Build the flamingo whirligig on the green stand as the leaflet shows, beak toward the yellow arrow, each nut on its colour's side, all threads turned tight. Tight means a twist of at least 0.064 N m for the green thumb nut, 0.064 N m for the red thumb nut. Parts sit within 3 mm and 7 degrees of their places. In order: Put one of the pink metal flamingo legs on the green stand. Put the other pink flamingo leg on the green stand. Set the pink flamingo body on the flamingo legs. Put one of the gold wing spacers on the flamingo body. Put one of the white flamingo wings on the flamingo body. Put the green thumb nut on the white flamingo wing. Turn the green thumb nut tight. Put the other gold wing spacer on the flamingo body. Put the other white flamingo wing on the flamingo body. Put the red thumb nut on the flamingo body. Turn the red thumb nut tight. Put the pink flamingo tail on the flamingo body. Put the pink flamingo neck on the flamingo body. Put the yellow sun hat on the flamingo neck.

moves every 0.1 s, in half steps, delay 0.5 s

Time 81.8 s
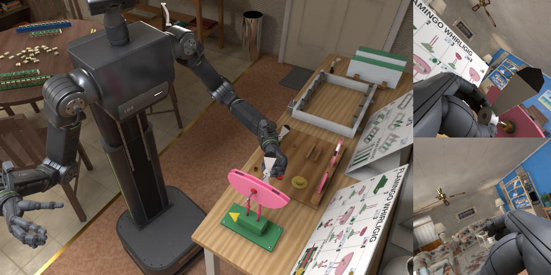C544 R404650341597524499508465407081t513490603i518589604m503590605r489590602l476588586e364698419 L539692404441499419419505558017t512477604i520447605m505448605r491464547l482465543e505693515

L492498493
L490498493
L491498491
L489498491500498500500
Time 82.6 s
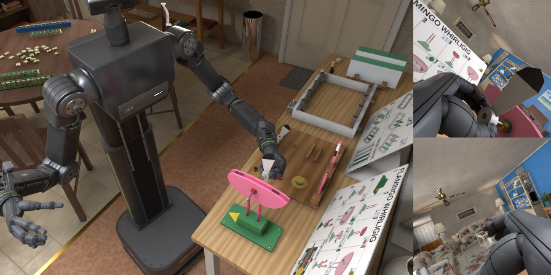C544 R404650341597524499508465407081t513490603i518589604m503590605r489590602l476588586e364698419 L537691401441499419419505558017t512477604i520447605m505448605r491464547l482465543e505693514

L491498491
L491498491
L491498489
L489498489
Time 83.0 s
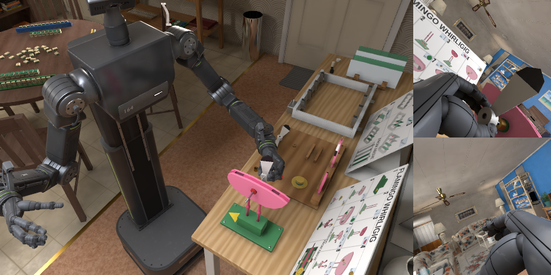C544 R404650341597524499508465407081t513490603i518589604m503590605r489590602l476588586e364698419 L535691399442499418419505558017t512477604i520447605m505448605r491464547l482465543e505693513

L491498491
hold
hold
hold
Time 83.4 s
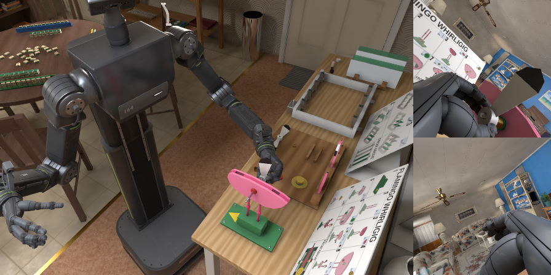C544 R404650341597524499508465407081t513490603i518589604m503590605r489590602l476588586e364698419 L534691398442499418419505558017t512477604i520447605m505448605r491464547l482465543e505693512

hold
hold
hold
hold
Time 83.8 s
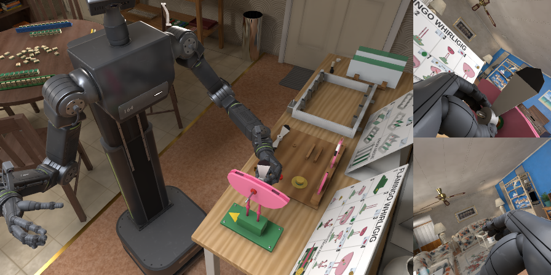C544 R404650341597524499508465407081t513490603i518589604m503590605r489590602l476588586e364698419 L533691396442500418419505558017t512477604i520447605m505448605r491464547l482465543e505694511

hold
Lt501494499i500503499m500502500
Lt500499500i500501500m500501500
Lt500501500i500499500m500499500
Lt500501500i500498500m500499500
Lt500502500i500498500m500498500
Lt500502500i500497500m500497500
Lt500507500i500492500m500491500r500500501l500500501
Lr500502505l500502504
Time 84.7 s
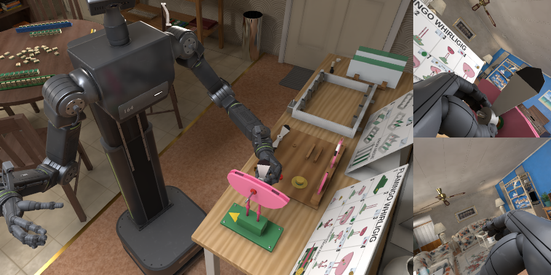C544 R404650341597524499508465407081t513490603i518589604m503590605r489590602l476588586e364698419 L533691396442500418419505558019t512478604i520446605m505447606r491464547l482465543e505694511

Lt500504500r500501504l500501503
Ll501502505
Lr501502503
Ll501501503
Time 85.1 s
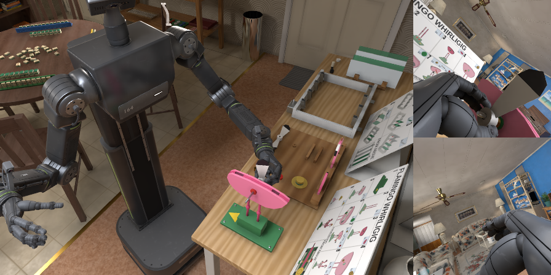C544 R404650341597524499508465407081t513490603i518589604m503590605r489590602l476588586e364698419 L533691396442500418419505558024t512480604i520444605m505444606r491464547l482465543e505694511

Lr500501503
Ll500500501
L507500513
L520500533r500499501
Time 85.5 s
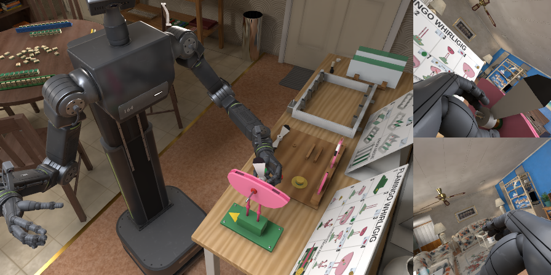C544 R404650341597524499508465407081t513490603i518589604m503590605r489590602l476588586e364698419 L533691396442500418419505558036t512485604i520437605m505437606r491465551l482467547e505694511

L533502552504502494500
L534508564511506483500
L532514564516512469500
L524518560521514461500e537464545
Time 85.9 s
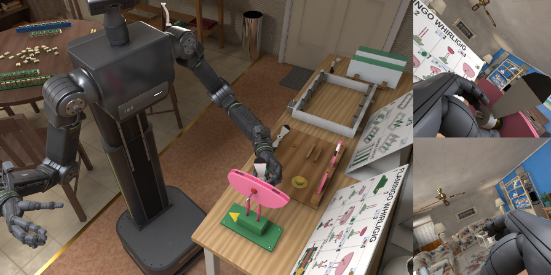C544 R404650341597524499508465407081t513490603i518589604m503590605r489590602l476588586e364698419 L533691396442500418419505558036t512485604i520437605m505437606r492467554l482467550e505694511

L518522553523516459500e539460543
L512526553525516460500
L510528553525518460500
L508530553525518458500
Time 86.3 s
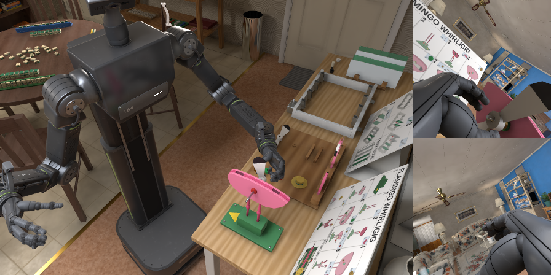C544 R404650341597524499508465407081t513490603i518589604m503590605r489590602l476588586e364698419 L537692403441505419420507559036t512485604i520437605m505437606r492466555l482467550e507691517

L507532551525518458500
L507534549525518458500
L505536548525518460500
L505538548525518460500
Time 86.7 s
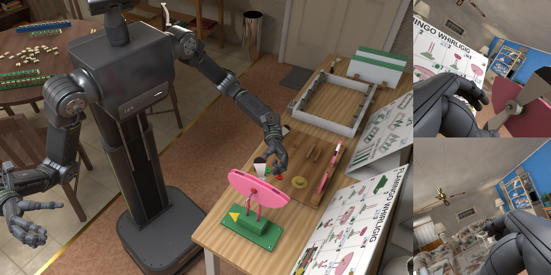C544 R404650341597524499508465407081t513490603i518589604m503590605r489590602l476588586e364698419 L540696411438525425426515566036t512485604i520437605m505437606r492466555l482467550e511686522

L503538546525518460500
L505536544527518460500
L505534544527518460500
L507534543527518460500
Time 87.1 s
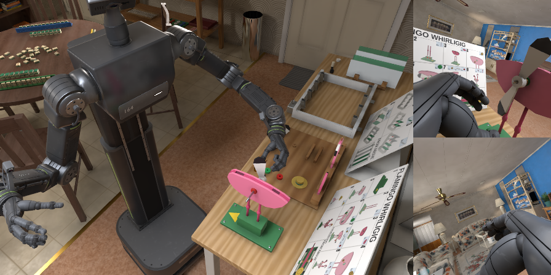C544 R404650341597524499508465407081t513490603i518589604m503590605r489590602l476588586e364698419 L542703421441552438439522576036t512485604i520437605m505437606r492466555l482467550e516679529

L507534543527518460500
L507536541529518460500
L507534541529518460500
L507536539529518460500
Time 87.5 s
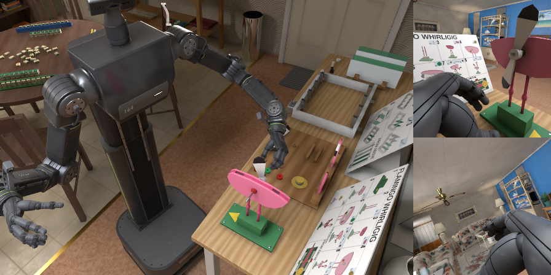C544 R404650341597524499508465407081t513490603i518589604m503590605r489590602l476588586e364698419 L543710428449572452452522585036t512485604i520437605m505437606r492466555l482467550e519674533

L508538537527518460500
L508540535527518462500
L508540535527520462500
L508542533527520462500
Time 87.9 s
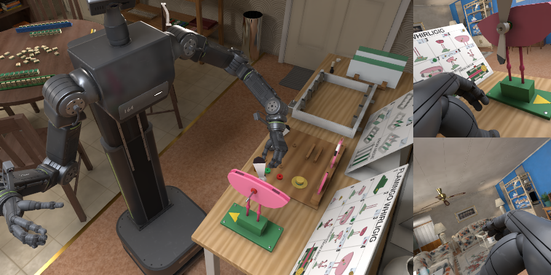C544 R404650341597524499508465407081t513490603i518589604m503590605r489590602l476588586e364698419 L545716435463588469465518592036t512485604i520437605m505437606r492466555l482467550e522668536

L504548528522518465500
L503560520516514475500
L501558512509508485500
L500542506
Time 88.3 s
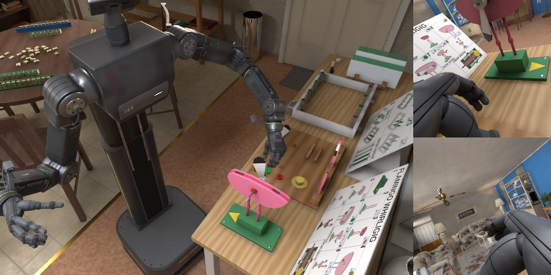C544 R404650341597524499508465407081t513490603i518589604m503590605r489590602l476588586e364698419 L547723442481597485478510597036t512485604i520437605m505437606r492466555l482467550e523665537

L500520502502502496500
hold
hold
hold
